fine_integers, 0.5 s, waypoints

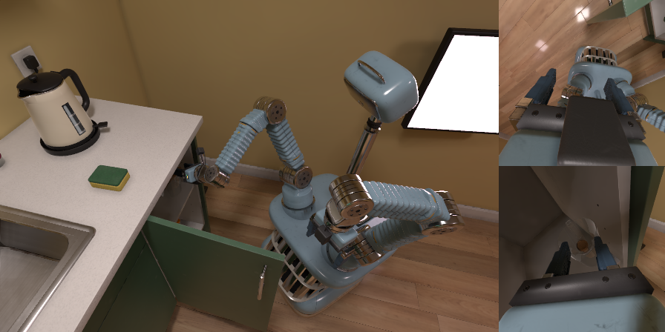R 507 -418 708, 35 -85 -40, -93 -26 -26, 46. L 326 202 880, 1 -2 -100, 0 -100 2, 94. Camera 690 388 1555, -37 -58 -72, -85 52 2
50682,-41798,70763,17098,-15316,13516,4615,32643,20189,88042,31220,-71,229,9400

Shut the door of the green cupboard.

41221,-39217,76977,17289,-15753,12537,6508,44480,18356,90249,26736,-1657,2878,5700
